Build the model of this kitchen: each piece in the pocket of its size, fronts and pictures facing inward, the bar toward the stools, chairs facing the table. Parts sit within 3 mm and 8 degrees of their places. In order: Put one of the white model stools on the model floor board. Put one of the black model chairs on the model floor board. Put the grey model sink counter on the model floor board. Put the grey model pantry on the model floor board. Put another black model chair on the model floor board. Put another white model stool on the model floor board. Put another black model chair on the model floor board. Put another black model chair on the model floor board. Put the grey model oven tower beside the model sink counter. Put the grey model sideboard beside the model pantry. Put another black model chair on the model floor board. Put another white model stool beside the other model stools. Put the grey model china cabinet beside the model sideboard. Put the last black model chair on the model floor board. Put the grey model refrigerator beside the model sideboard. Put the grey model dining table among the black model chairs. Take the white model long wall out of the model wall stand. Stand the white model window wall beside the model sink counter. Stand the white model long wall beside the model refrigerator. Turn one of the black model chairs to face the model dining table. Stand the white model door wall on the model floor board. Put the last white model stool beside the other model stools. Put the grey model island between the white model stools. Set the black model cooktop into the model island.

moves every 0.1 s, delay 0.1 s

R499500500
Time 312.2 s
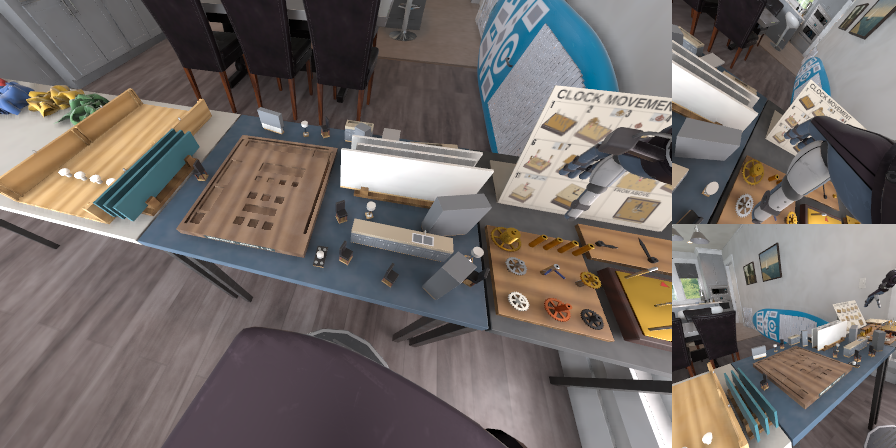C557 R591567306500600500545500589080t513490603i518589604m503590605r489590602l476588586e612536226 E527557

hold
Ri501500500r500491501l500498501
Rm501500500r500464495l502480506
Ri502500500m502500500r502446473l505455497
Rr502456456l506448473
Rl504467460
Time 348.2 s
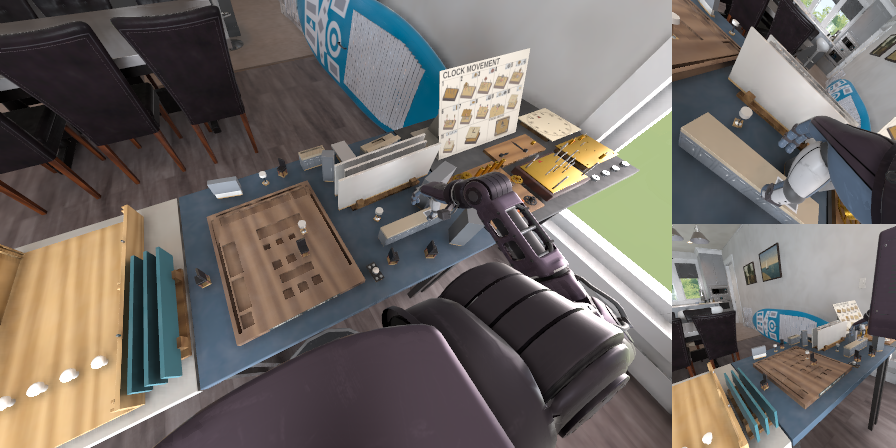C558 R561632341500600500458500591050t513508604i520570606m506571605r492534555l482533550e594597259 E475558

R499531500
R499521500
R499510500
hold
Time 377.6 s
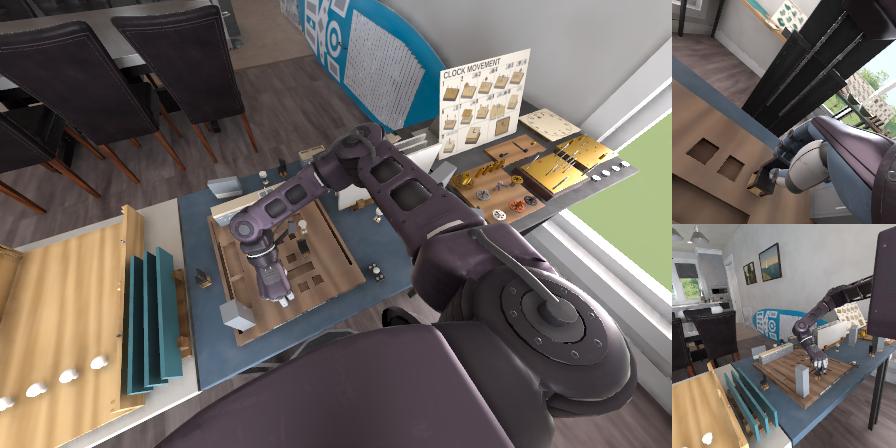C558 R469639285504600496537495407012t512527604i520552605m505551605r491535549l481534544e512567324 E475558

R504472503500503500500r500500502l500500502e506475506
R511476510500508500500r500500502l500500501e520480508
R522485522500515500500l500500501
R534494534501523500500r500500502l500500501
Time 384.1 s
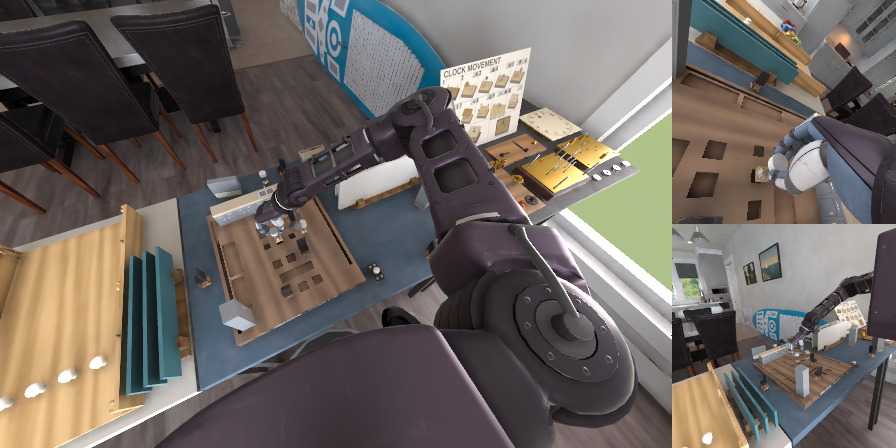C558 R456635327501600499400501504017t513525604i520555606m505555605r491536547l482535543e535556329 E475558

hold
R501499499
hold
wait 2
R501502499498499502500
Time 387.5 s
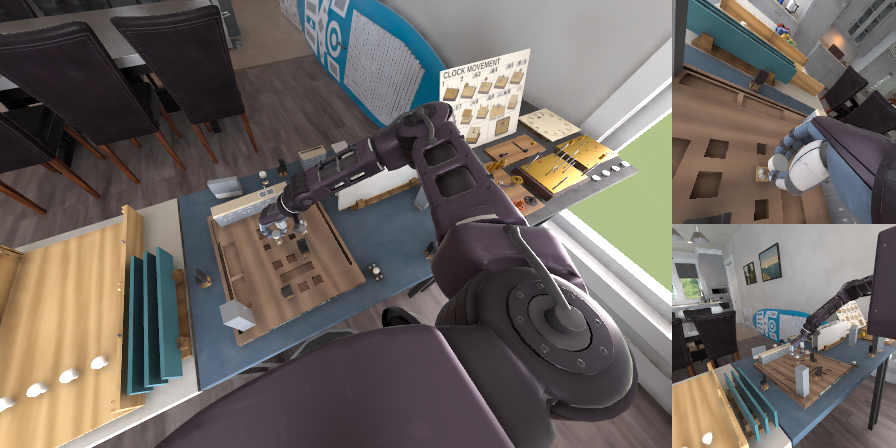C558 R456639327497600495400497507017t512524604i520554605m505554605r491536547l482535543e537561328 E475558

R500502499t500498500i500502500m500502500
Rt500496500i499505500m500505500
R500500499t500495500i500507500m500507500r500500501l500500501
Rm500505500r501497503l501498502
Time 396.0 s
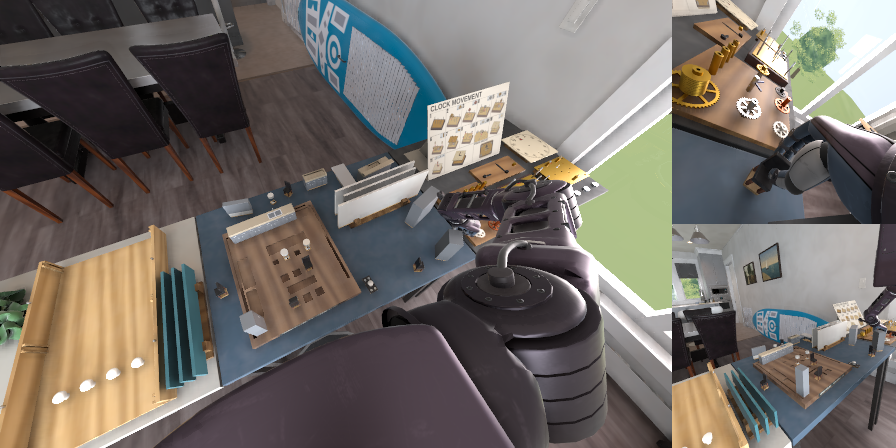C558 R609672348506600500600493505013t513527603i519552605m505554604r492534555l482533549e584577303 E475558

Ri500497501r500500501
Rt500504500m500495500
Rt500505500i500495500m500494500
Rt500505500i500494500m500494500
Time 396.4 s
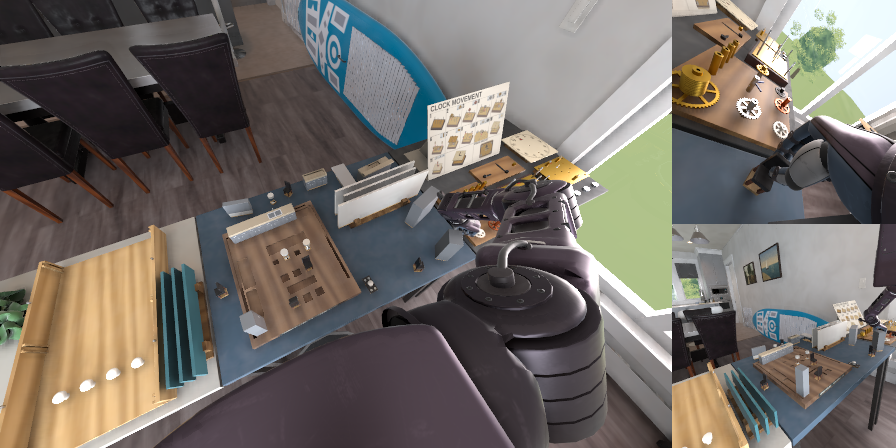C558 R609672348507600500600493505008t513529605i520549606m505550606r492534556l482533550e584577303 E475558

Rt500504500i500494500m500494500
Rt500503499i500498499m500498499
Rt500508497i499496498m500497498r500500499l500500499
Rt501513495i498494497m500496497r500500497l500500498
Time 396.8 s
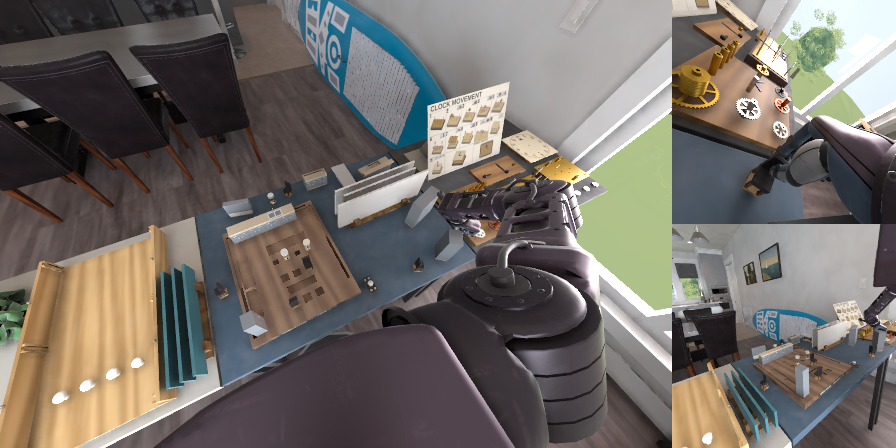C558 R609672348507600500600493505003t513530605i520545606m505546606r492534556l482533550e584577303 E475558

Rt502515494i499496497m499495497l501500498
R499497499l501500498
R498485500r500500498l501501498
R497471500500499500500t502512496i499494497m500494497r500500498
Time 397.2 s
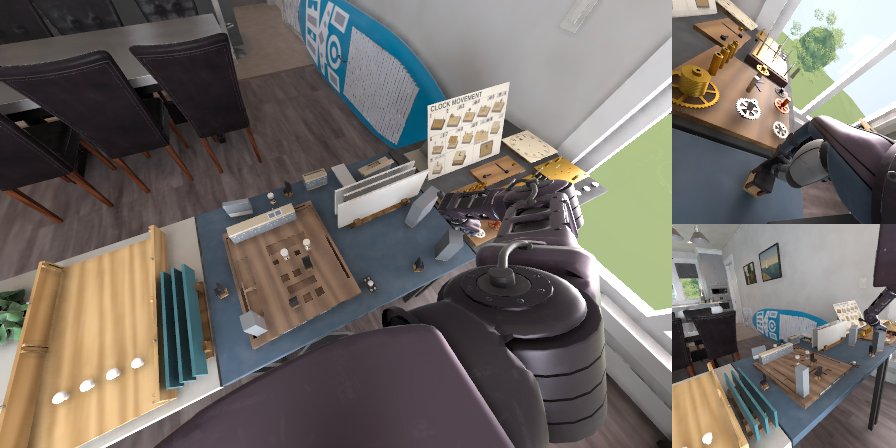C558 R608671348507600500600493505001t513532604i520546606m505547605r492534553l483533548e584577302 E475558

R492462500500497500500
R484458501500494500500i498492497r500500498l500500498
R473461504500490500500
R463468505500487500500
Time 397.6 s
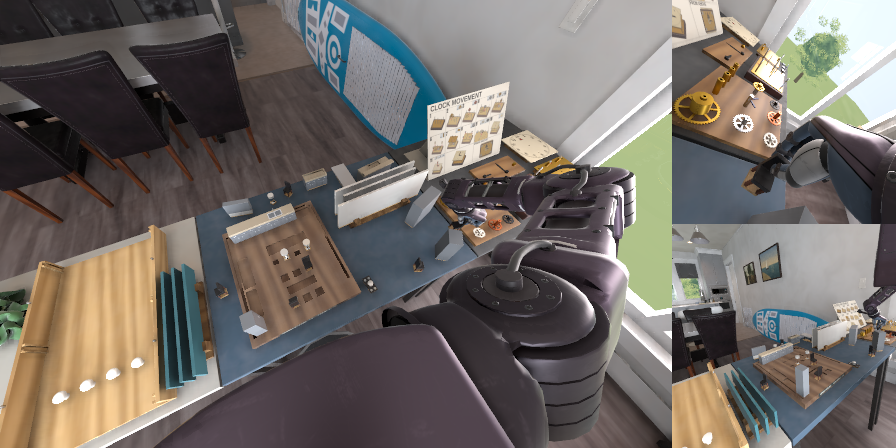C558 R604655349507600501599493512001t513532604i520546605m505547605r492534551l482534546e592567299 E475558

R452478505500483500500r500500498l500500498
R444488504499480500500
R439495503499478500500
R437498501500478500500e488505513
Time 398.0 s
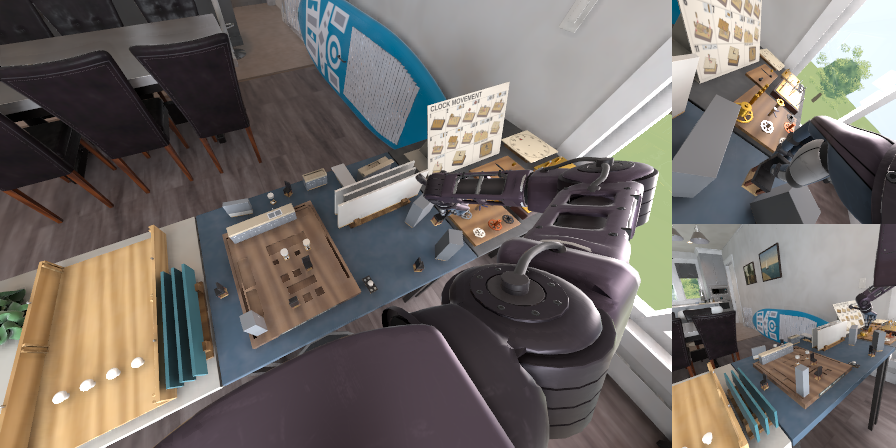C558 R583647351506600502593493537001t513532604i520546605m505547605r492534549l482534544e593563299 E475558

R438499498500478500500r500501499l500501499e484506516
R439499496500478500500e481500520
R438499494500478500500e475494526
R439498493500478501500e472491527
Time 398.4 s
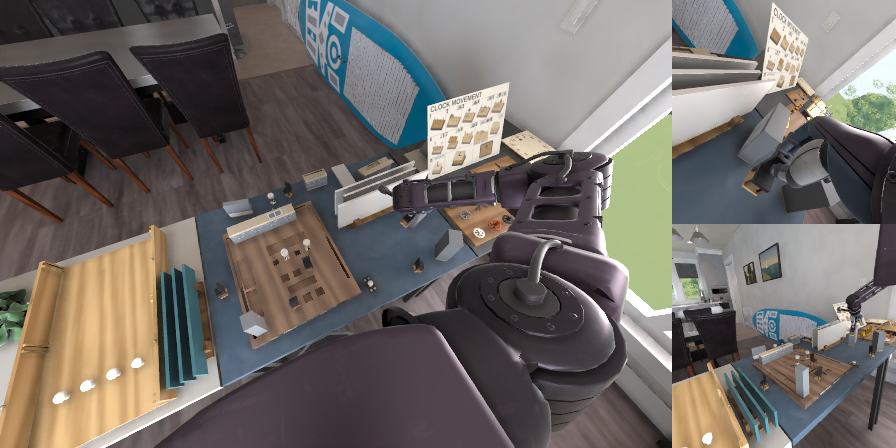C558 R557647350506600504576493565001t513532604i520546605m505547605r492534548l482534543e586565305 E475558

R439498490500478501500r499501499l500501500e467492527
R441498487500478500500e463490527
R441498485500478500500e460492525
R441499484499478500500e456495522
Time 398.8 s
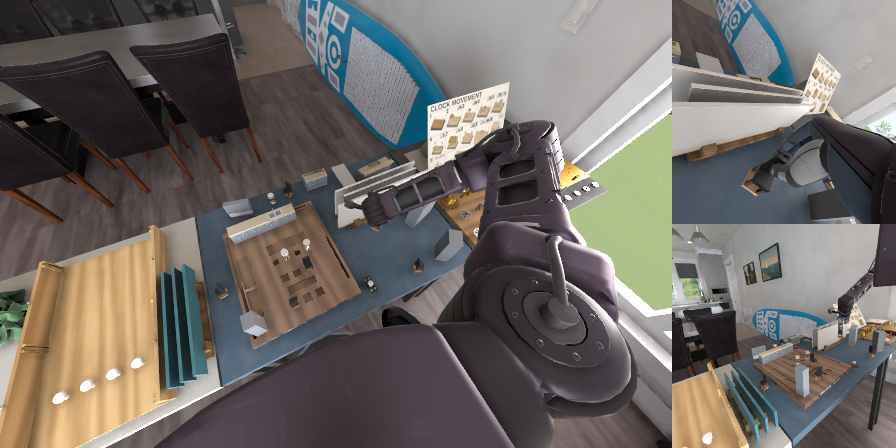C558 R532646346504600506550493586001t513532604i520546605m505547605r491535547l482535543e572562317 E475558

R441499481499478500500e455496519
R442498479500477500500e455498515
R443498477500477500500e455498512
R443498475500477500500e456499509
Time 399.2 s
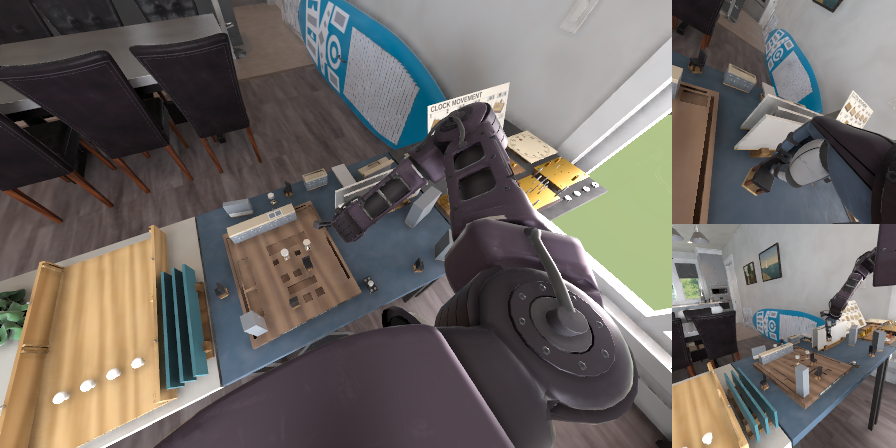C558 R507646338502600507520493598001t513532604i520546605m505547605r491535547l482535543e553560326 E475558

R444498473500477500500e457503505
R446499472500477501500e460504502
R449499471499477501500e462502500
R454501471499478500500e465503498
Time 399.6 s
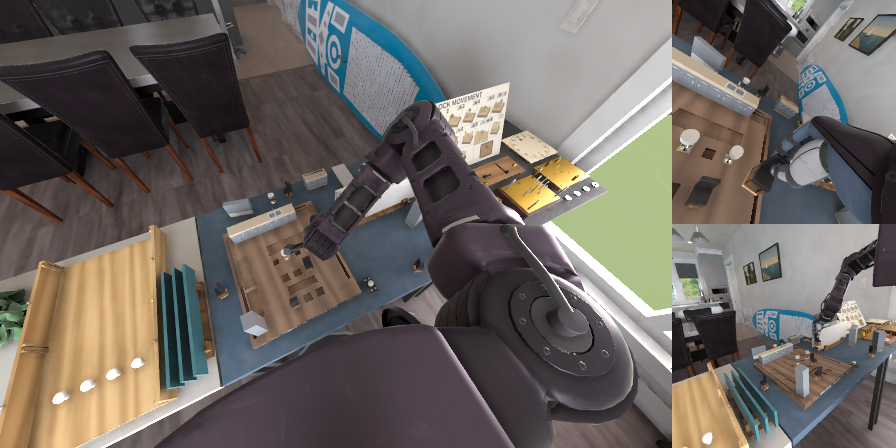C558 R484645327499600507486493599001t513532604i520546605m505547605r491535547l482535543e534561328 E475558

R460510474500480500500e468510495
R467521478500484500500e473518493
R478531484500489501500e480525491
R487538490500493501500e491534489
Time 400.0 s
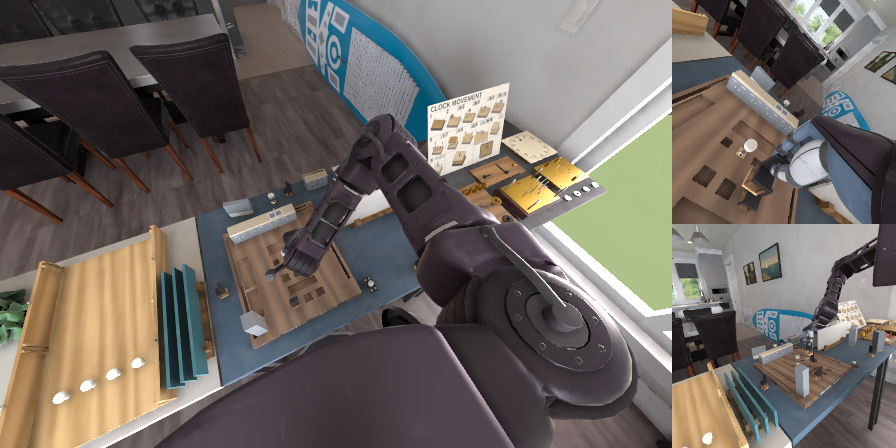C558 R468651317498600506460494591001t513532604i520546605m505547605r491535547l482535543e520565326 E475558

R494533495e503533490
R498524497500499500500e509527492
R500513499e507515496
hold
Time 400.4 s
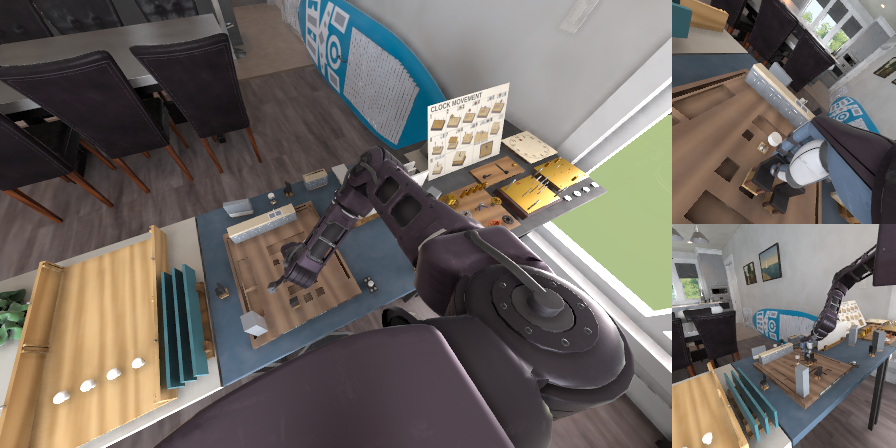C558 R465664315498600506456494589001t513532604i520546605m505547605r491535547l482535543e519578322 E475558

hold
hold
R500500499501502498500
R500501500501504497500
R499503499501503497500
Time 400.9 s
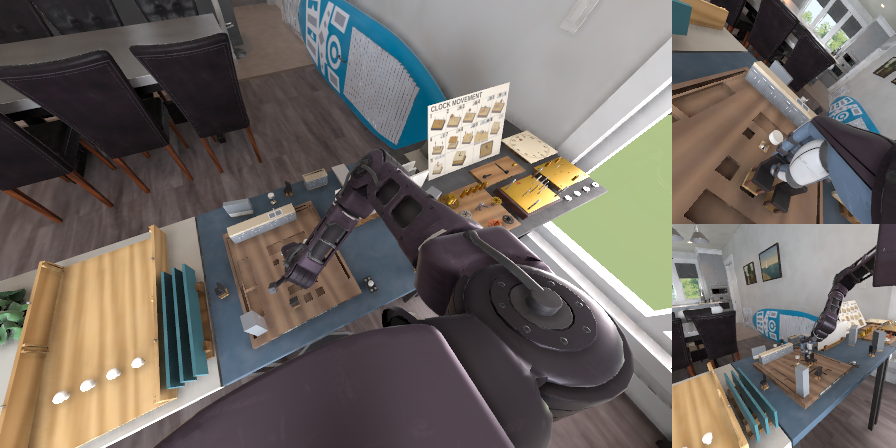C558 R465664315498600506457494590001t513532604i520546605m505547605r491535547l482535543e519579322 E475558

R499504498
R500504499
R500504500
R500504500
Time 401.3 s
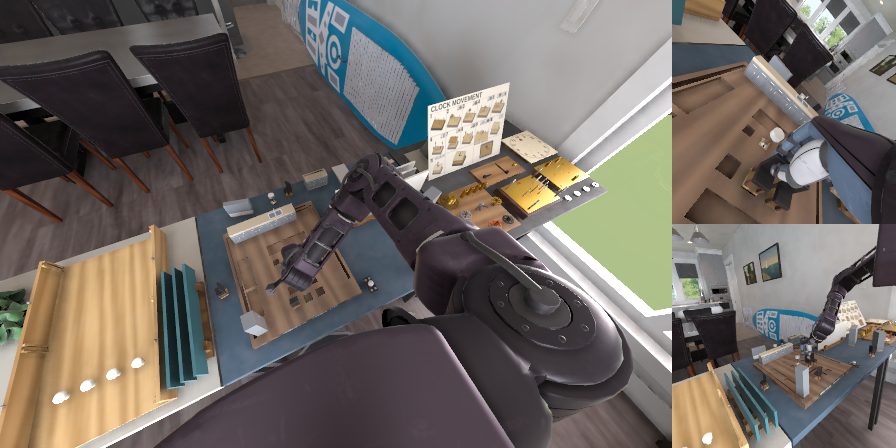C558 R465666315501600507459494591001t513532604i520546605m505547605r491535547l482535543e517581321 E475558

R500503500
hold
hold
hold
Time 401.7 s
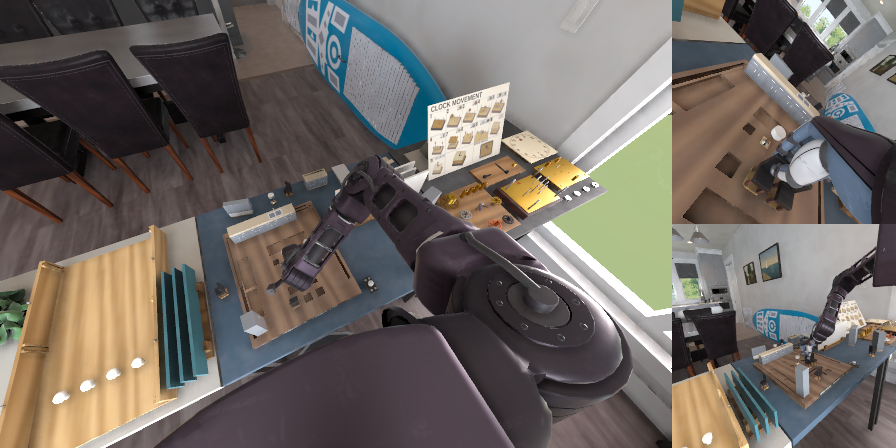C558 R466667315501600507459494591001t513532604i520546605m505547605r491535547l482535543e518581321 E475558

R499500499
Rt502509497i499495498m500496498r500501500
R499502499t501503499i500498499m500499499r500501500
R500503499t500499500i500501500m500501500r500499500
Rt500497500i500503500m500503500r500499500
Rt500495500i500505500m500505500
Ri500504500
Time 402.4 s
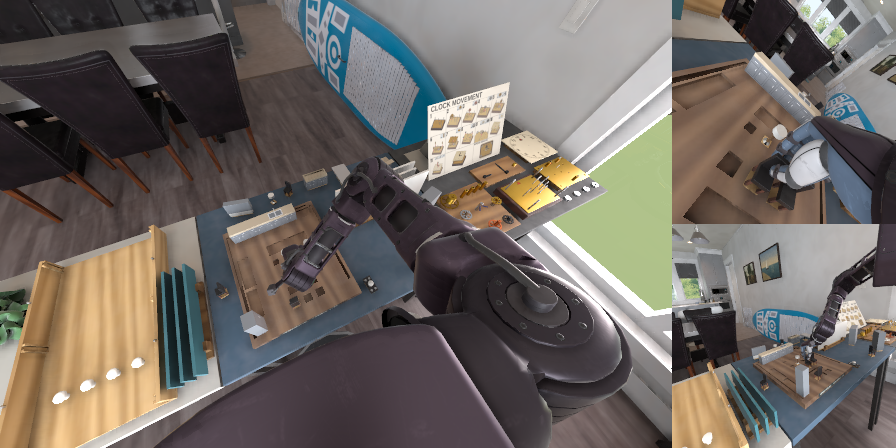C558 R466668315501600507459494591005t513530604i520547605m506548605r491535547l482535543e518582320 E475558

R499500499i500504500r500500501l500499502
R499497499t500497500i500504500m500503500r500499503
R499485499r500499506l501498505
R500470499l500499502e502479509
